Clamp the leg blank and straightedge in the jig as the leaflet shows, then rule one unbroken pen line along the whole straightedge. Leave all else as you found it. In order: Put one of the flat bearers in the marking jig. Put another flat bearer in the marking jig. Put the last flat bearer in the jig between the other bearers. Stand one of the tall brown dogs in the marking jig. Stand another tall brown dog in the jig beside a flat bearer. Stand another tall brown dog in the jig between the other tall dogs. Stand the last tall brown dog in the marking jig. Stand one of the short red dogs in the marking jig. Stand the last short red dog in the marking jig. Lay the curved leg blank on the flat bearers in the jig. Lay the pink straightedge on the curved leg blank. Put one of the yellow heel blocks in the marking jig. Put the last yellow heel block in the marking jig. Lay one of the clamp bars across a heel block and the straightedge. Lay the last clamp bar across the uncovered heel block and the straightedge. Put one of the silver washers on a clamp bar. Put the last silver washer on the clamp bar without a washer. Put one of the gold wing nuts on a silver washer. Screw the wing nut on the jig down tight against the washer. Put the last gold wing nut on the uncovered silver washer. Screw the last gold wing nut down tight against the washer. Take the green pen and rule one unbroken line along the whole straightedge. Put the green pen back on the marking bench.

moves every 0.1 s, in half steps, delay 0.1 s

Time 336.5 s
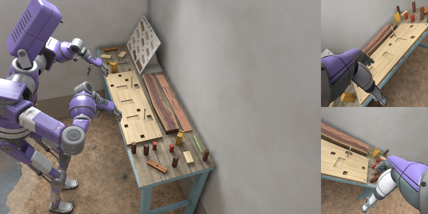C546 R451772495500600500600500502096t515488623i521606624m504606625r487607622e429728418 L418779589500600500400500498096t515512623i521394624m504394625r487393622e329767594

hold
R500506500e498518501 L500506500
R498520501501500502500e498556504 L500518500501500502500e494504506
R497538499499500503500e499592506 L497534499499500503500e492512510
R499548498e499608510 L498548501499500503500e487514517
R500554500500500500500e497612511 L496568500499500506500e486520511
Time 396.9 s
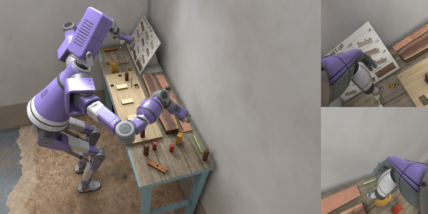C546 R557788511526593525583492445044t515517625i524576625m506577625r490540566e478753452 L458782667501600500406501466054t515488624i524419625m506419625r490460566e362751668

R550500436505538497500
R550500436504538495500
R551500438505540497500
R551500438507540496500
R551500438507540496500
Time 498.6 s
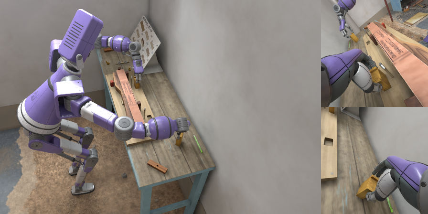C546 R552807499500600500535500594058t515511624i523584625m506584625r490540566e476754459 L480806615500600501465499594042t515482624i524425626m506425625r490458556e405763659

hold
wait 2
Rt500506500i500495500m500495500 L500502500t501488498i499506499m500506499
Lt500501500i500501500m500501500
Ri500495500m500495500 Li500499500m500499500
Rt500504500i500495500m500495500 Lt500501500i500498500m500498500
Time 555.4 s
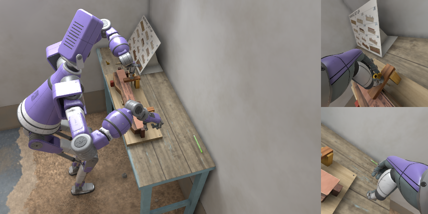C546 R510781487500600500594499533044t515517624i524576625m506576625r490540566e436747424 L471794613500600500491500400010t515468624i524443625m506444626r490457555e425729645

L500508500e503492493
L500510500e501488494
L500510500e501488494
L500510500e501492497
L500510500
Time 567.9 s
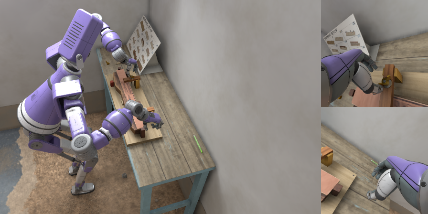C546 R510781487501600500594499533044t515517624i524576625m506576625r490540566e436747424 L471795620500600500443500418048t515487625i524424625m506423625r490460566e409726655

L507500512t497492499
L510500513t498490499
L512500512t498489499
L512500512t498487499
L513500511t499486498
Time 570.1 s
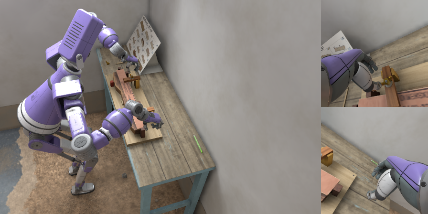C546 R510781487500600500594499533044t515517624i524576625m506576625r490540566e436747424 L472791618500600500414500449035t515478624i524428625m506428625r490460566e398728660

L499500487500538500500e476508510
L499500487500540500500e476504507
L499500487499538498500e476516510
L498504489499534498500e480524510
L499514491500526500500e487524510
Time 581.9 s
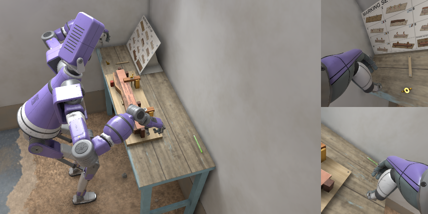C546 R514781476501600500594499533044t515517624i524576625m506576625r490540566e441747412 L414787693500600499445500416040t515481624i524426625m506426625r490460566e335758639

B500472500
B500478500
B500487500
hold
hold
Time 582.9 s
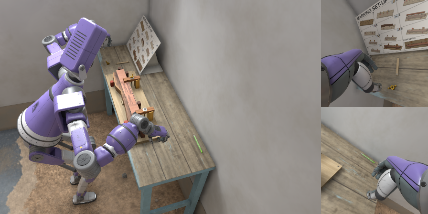C546 R518781465500600500594499533044t515517624i524576625m506576625r490540566e444747403 L418787682500600499445500416040t515481624i524426625m506426625r490460566e339758630

L500518500
L502538499
L501564497500498500500
L501582497e490506492
L501588497500498500500e494508494
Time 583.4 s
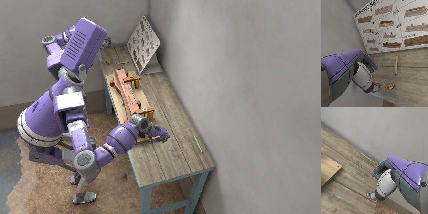C546 R518781465500600500594499533044t515517624i524576625m506576625r490540566e444747403 L418797682500600499446499416040t515481624i524426625m506426625r490460566e337758629

L501582497502498499500e498508497
L501562497503498501500e499506498
L499544498
L502522499
hold
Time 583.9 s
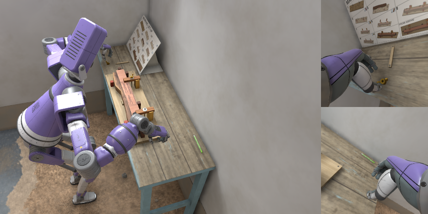C546 R518781465500600500594499533044t515517624i524576625m506576625r490540566e444747403 L418813682500600500447500415040t515481624i524426625m506426625r490460566e337759629

hold
hold
L498512504
L496528505
L496542505
L498546504499502498500
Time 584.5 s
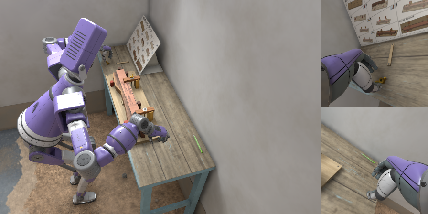C546 R518781465501600500594499533044t515517624i524576625m506576625r490540566e444747403 L418817682500600500447500415040t515481624i524426625m506426625r490460566e337759629

L498542501
L500532500
L502516499500500500500
hold
hold
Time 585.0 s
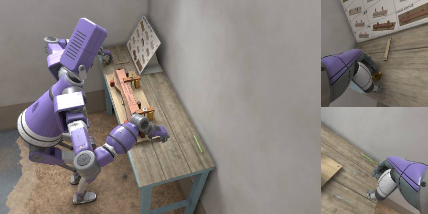C546 R518781465500600500594499533044t515517624i524576625m506576625r490540566e444747403 L418825682500600500446500416040t515481624i524426625m506426625r490460566e338759630

hold
Lt500495500i500504500m500505500
hold
Li500504500m500505500
Lt500496500i500504500m500505500
Lt500496500i500504500m500505500
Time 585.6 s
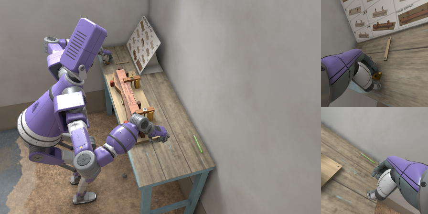C546 R518781465500600500594499533044t515517624i524576625m506576625r490540566e444747403 L418825682500600500446500416029t515476624i524431625m506432625r490460566e338759630

Lt500496500i500504500m500505500
Lt500496500i500504500m500505500
Lt500496500i500504500m500505500
Lt500496500i500504500m500505500
Lt500496500i500504500m500505500
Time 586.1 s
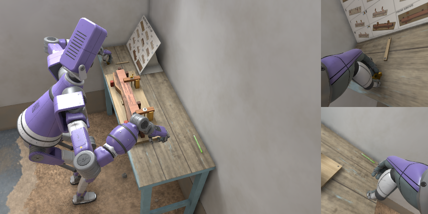C546 R518781465500600500594499533044t515517624i524576625m506576625r490540566e444747403 L418825682500600500446500416016t515470624i524437625m506440625r490460566e338759630

Lt500495500i500504500m500505500
Lt500501500i500504500m500500499
Li500505500m500499499
Lt500495499i500501500m500503499
Lt501488497i499501499m500506499r500499498
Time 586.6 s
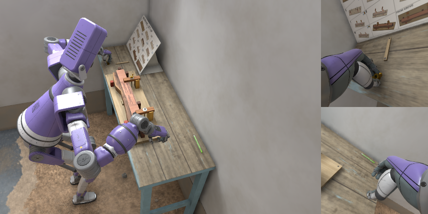C546 R518781465500600500594499533044t515517624i524576625m506576625r490540566e444747403 L418825682500600500446500416012t515470625i524442626m506442625r490460566e338759630

Lm500505499r500500497
L500492500i499503499m500505498
L500474500r500500497e494508494
L503450498i499505498r500500497
L507428493t500490497m499506497r500500497
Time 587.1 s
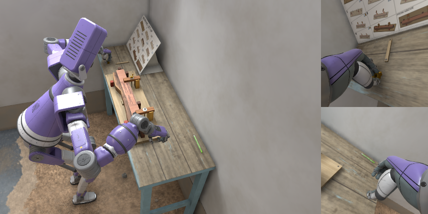C546 R518781465500600500594499533044t515517624i524576625m506576625r490540566e444747403 L418820682500600500446500416010t516467624i523441625m507443626r490460562e337759629

L514414484500498500500r500499497
L521404473500496500500t500489497r500499497e505496504
L533406459498496501500t500488496m500506497r500499497e517494513
L545416447498494501500t501487496i499505498m500507497e530490522
L557428432500494500500r500499498e537486526
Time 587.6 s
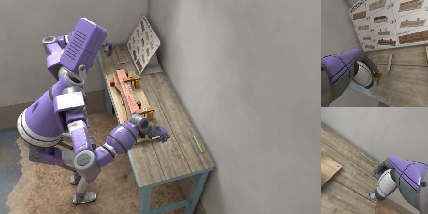C546 R518781465501600500594499533044t515517624i524576625m506576625r490540566e444747403 L425797674500600500449500414009t516467624i523441625m506444625r490459557e340757631

L563448424500492500500t500487496
L567466419500492500500r500498499
L571480417498492501500
L572488414498492501500
L573496413498490501500
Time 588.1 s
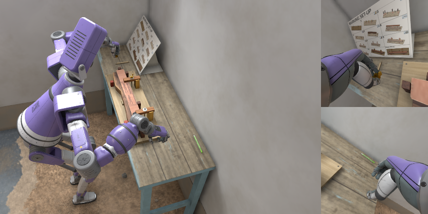C546 R518781465500600500594499533044t515517624i524576625m506576625r490540566e444746403 L442788653500600500456500410009t516467624i523441625m506444625r490456556e355750639

L572500411500490500500
L574500410500490500500
L573500408500492500500
L568500412498492501500e621464503
L567500407498492501500e627462493
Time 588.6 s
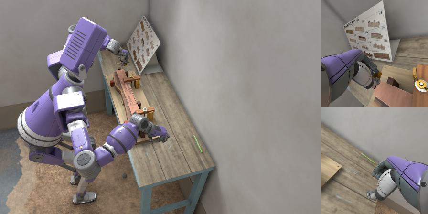C546 R518781465501600500594499533044t515517624i524576625m506576625r490540566e444746403 L460788630500600500463500407009t516467624i523441625m506444625r490456556e385741644

L563498407500490500500e627466481
L560500402499490498500e625472470
L555500403499490498500e619472460
L552500398500492500500e616454445
L548500395500492500500e613444428
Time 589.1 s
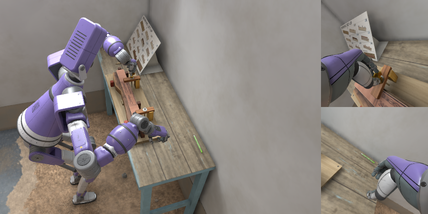C546 R518781465501600500594499533044t515517624i524576625m506576625r490540566e444747403 L474788604500600500471500404009t516467624i523441625m506444625r490456556e416732635

L544498396500490500500e602442418
L541500398498490501500t499488496m499508496e590454417
L538500394497490499500e583460407
L539498392499490498500e578466401
L537498393500492500500e570482401
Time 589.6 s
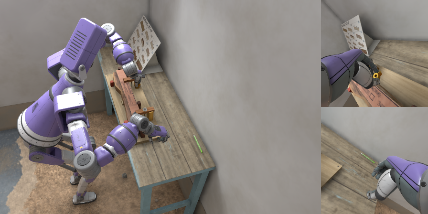C546 R518781465501600500594499533044t515517624i524576625m506576625r490540566e444747403 L485788577500600500480500402009t515467624i523441625m505444625r490456556e440720612

L537500395500492500500e564500402
L537504393500492500500e559508398
L537504393499490498500
L534504399499492498500
L530508411499494498500e535534420
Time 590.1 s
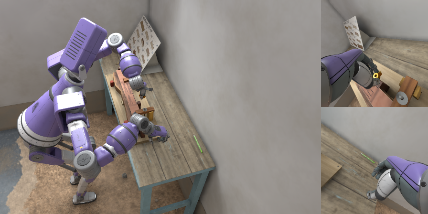C546 R518781465501600500594499533044t515517624i524576625m506576625r490540566e444747403 L494789549500600500488500401009t515467624i523441625m505444625r490456556e454722586

L524510432500494500500e529548440
L517512455e523550460
L510510475e514538480
L504506491499500498500e506518494
hold
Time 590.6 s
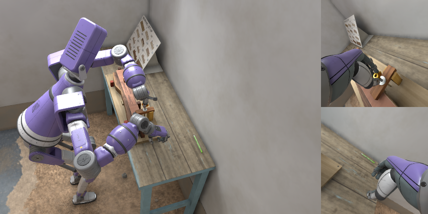C546 R518781465500600500594499533044t515517624i524576625m506576625r490540566e444747403 L498791538500600500491500400009t515467624i523441625m505444625r490456556e459731576

hold
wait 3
L502504499
L502508499
L500510500
L500508500
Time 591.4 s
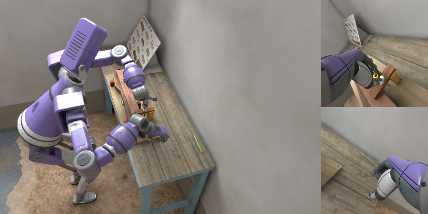C546 R518781465500600500594499533044t515517624i524576625m506576625r490540566e444747403 L498792538500600500491500400009t515467624i523441625m505444625r490456556e459732576

L500508500
L500506500
L500508500
L500510500
L500512500
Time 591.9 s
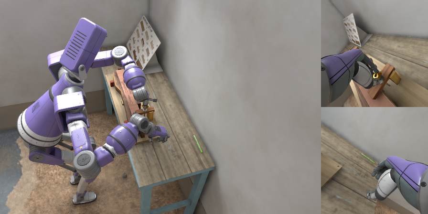C546 R518781465501600500594499533044t515517624i524576625m506576625r490540566e444747403 L498794538500600500491500400009t515467624i523441625m505444625r490456556e459733576

L500510500e504518500
L500510500t498488497i500505499m500508496e505522504
L500512500e502518503
Le501510502
L500500500
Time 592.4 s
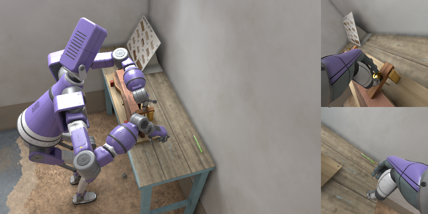C546 R518781465501600500594499533044t515517624i524576625m506576625r490540566e444747403 L498797538500600500491500400008t513467624i524442625m505445624r490456556e460737577

Lt502488496i499503499
hold
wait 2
Lt503488497i499504499
L503500501500504500500t503492498i500502499m500505498
L503500501500522500500
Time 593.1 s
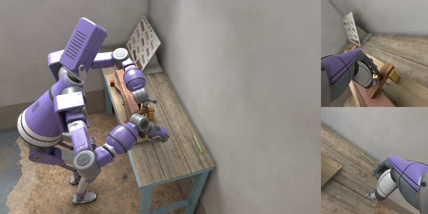C546 R518781465501600500594499533044t515517624i524576625m506576625r490540566e444747403 L498796538500600500490500401009t513467624i523441625m505445624r490456556e460737577

L502500499500540500500t503491498i500503499
L501500502500548500500t503489497m500506498
L503498501500550500500t502488497i499505499
L503500501500550500500t501487496e490482530
L502500499500544500500i499506498
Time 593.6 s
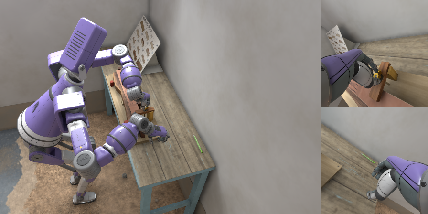C546 R518781465501600500594499533044t515517624i524576625m506576625r490540566e444747403 L498796539500600500453500412008t515467625i524441625m505447624r490456556e458734584

L502500499499526498500
L503500498499510498500t500488496
hold
hold
L500500500500500500500
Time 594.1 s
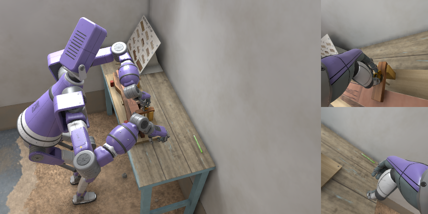C546 R518781465501600500594499533044t515517624i524576625m506576625r490540566e444747403 L497796539500600500443500418007t515466624i524441625m505447624r490456556e457733586

hold
hold
L502500499
L500500500
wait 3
Lt500490497m500503498
Lt500496499i499502499m500501499
Lt500501500i500499500m500499500
Lt500501500i500499500
Lt500502500i500498500m500498500
Lt500502500i500498500m500498500
Lt500504500i500496500m500494500
Lt500509500i500491500m500484501r500502504
Lt500513500i500486500m501480501r500501505
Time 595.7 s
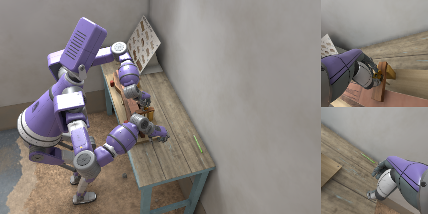C546 R518781465500600500594499533044t515517624i524576625m506576625r490540566e444747403 L497796539500600500443500418018t515471625i524436625m505441624r490457556e457732587

Li500490500m501486501r500501505
Lr500501505
Lr500501504
Lr500501504
hold
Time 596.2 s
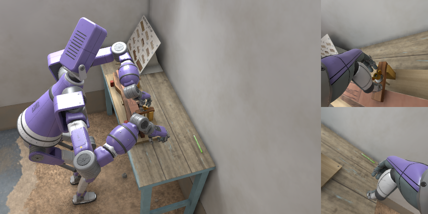C546 R518781465500600500594499533044t515517624i524576625m506576625r490540566e444747403 L497796539500600500443500418044t515483625i524424625m506424625r490459564e457732587

hold
L498494515
L496486535
L499486545
L508494544
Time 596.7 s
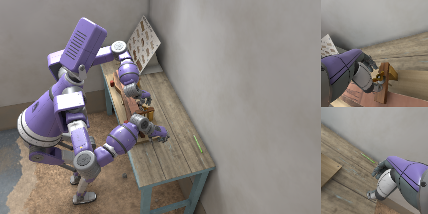C546 R518781465500600500594499533044t515517624i524576625m506576625r490540566e444747403 L497795543501600500443500418044t515483625i524424625m506424625r490459566e455731592

L519500535
L529500529t499497500
L536500513
L541502498t500494499
L535502481t501494499
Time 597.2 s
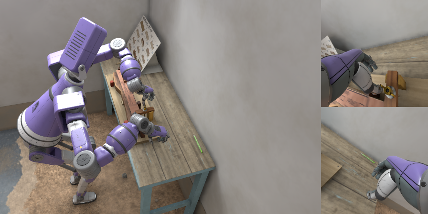C546 R518781465501600500594499533044t515517624i524576625m506576625r490540566e444747403 L503794550500600500443500418047t513486625i524424625m506424625r490459566e455732594

L526500470t503494499e513500464
L511500460t504497500e512496462
L498500459
L481502465t504502501
L469502472t503504501
